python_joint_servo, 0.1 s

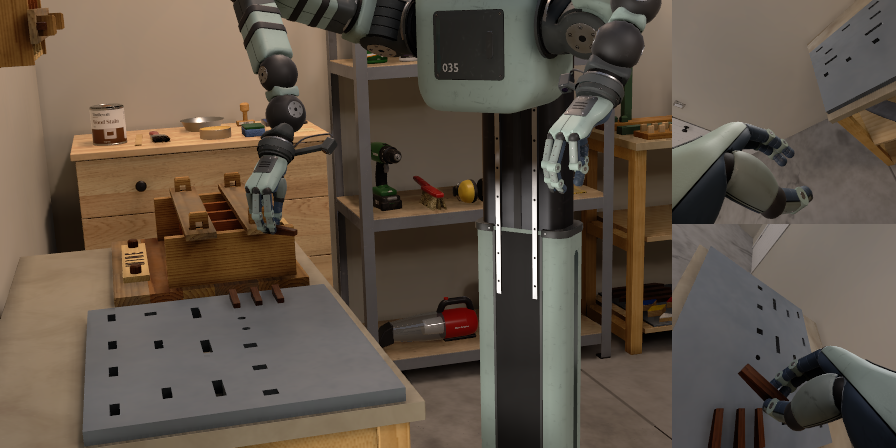R joints 118 33 31 117 23 28 -33, 496 -177 157, 0 0 -100, 98 20 0, 7, tips 13 29 104, 19 49 106, 5 49 105, -9 36 47. L joints 152 22 -25 119 -19 2 -40, 473 347 269, 0 0 -100, -98 19 0, 35, tips 13 -16 104, 20 -63 105, 5 -63 105, -8 -34 55. Torso joints 832. Base. Camera 1725 906 540, -77 -59 -23, -60 80 -5
right.servo_j([2.067, 0.582, 0.538, 2.045, 0.407, 0.490, -0.577])
right.gripper.move(0.007)
right.move_thumb(0.013, 0.029, 0.104)
right.move_index(0.019, 0.049, 0.106)
right.move_middle(0.005, 0.049, 0.105)
right.move_ring(-0.009, 0.036, 0.047)
left.servo_j([2.656, 0.387, -0.437, 2.077, -0.335, 0.027, -0.706])
left.gripper.move(0.035)
left.move_thumb(0.013, -0.016, 0.104)
left.move_index(0.020, -0.063, 0.105)
left.move_middle(0.005, -0.063, 0.105)
left.move_ring(-0.008, -0.034, 0.055)
torso.move(0.832)
base.move(0.000, 0.000, 0.000)

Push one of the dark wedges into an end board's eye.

right.servo_j([2.099, 0.716, 0.457, 2.041, 0.212, 0.319, -1.007])
right.gripper.move(0.000)
right.move_thumb(0.015, 0.040, 0.100)
right.move_index(0.018, 0.041, 0.103)
right.move_middle(0.005, 0.045, 0.103)
left.gripper.move(0.034)
left.move_index(0.020, -0.062, 0.105)
